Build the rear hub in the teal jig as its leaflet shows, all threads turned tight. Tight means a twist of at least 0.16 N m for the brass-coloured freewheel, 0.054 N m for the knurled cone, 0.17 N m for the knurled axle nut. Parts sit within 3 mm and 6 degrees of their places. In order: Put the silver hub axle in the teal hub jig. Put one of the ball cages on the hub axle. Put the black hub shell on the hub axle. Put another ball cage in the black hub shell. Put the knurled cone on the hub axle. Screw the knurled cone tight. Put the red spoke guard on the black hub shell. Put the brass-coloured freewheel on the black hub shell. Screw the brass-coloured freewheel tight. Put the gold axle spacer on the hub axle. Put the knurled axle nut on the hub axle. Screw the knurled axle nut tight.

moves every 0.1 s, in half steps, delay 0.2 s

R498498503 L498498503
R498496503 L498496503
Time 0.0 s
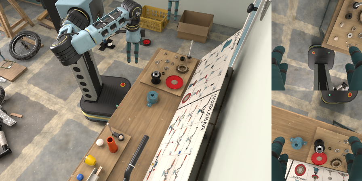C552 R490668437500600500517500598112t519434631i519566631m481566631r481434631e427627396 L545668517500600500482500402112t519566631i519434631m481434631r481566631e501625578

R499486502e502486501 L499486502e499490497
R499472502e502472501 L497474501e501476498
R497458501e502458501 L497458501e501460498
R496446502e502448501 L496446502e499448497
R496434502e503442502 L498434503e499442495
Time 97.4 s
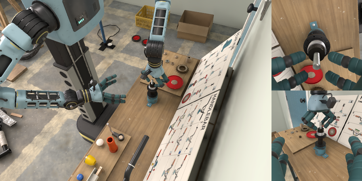C552 R469687393591517537537500407112t519434631i519566631m481566631r481434631e360632354 L513697409500600500429500570032t519524609i519476609m481478608r481522608e521611478

L476498502500356500500
L478498498500356500500
L479500492500356500500
L481500489500356500500
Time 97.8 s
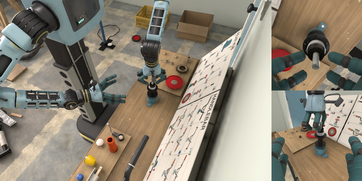C552 R469687393591517537537500407112t519434631i519566631m481566631r481434631e360632354 L509697410500600500401500484032t519524609i519476609m481476609r481524609e521611479

L483500485500356500500
L489498484500356500500
L492498481500356500500
L498498480498358499500e491502480
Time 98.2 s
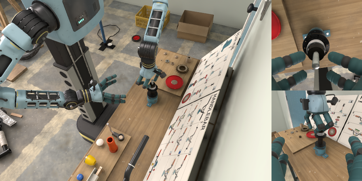C552 R469687393591518537537500407112t519434631i519566631m481566631r481434631e360632354 L506697408500600500445500416032t519524609i519476609m481476609r481524609e520612476

L502500480498358499500
L507500481500356500500
L510498483500356500500
L514498485500356500500
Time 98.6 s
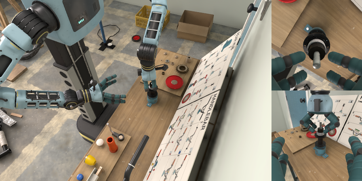C552 R469687393591518537537500407112t519434631i519566631m481566631r481434631e360632354 L505697404500600500525500403032t519524609i519476609m481476609r481524609e519613474

L517498491500356500500
L519500495500356500500
L522500499500356500500
L522500502498358499500
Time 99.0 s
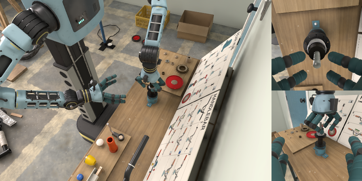C552 R469687393591518537537500407112t519434631i519566631m481566631r481434631e360632354 L507697401500600500588500453032t519524609i519476609m481476609r481524609e518614472

L521498508498358499500
L519498511500360500500
L517498515500370500500
L514500515500388500500
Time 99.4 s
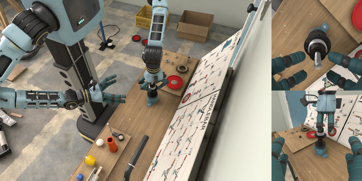C552 R469687393591517537537500407112t519434631i519566631m481566631r481434631e360632354 L511697401500600500594500533032t519524609i519476609m481476609r481524609e518615473

L507500511500426500500
L503500507500462500500
hold
L500498504500496500500
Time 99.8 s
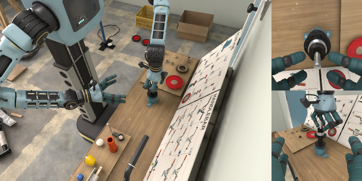C552 R469687393591517537537500407112t519434631i519566631m481566631r481434631e360632354 L514697403500600500554500584032t519524609i519476609m481476609r481524609e519616475

hold
hold
hold
L499500502500502500500t500488500i500512500m500512500r500488500
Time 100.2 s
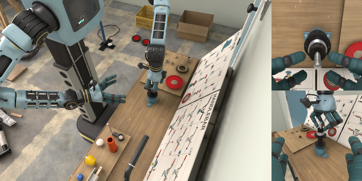C552 R469687393591517537537500407112t519434631i519566631m481566631r481434631e360632354 L514697403500600500548500588032t519524609i519476609m481476609r481524609e519616475

L499500502500504500500
L497500501500506500500t500497500i500502500m500502499r500498500
L499498502500508500500t500500498i500502497m500502497r500498497
L499500502500508500500i500502497
